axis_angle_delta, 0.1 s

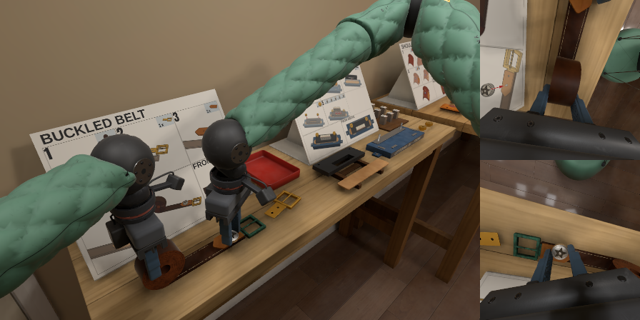R 575 -261 43, 0 1 -100, -12 99 0, 30. L 654 -108 59, 0 0 -100, -93 36 0, 38. Camera 325 102 470, 46 -74 -50, -86 -51 -2

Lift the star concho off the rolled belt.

right position: -1.4 0.6 0.0; rotation: 0.00 0.00 -1.00 20.6; gripper: 0.0
left position: 0.0 0.0 0.1; rotation: -0.73 0.65 -0.19 0.1; gripper: 0.0
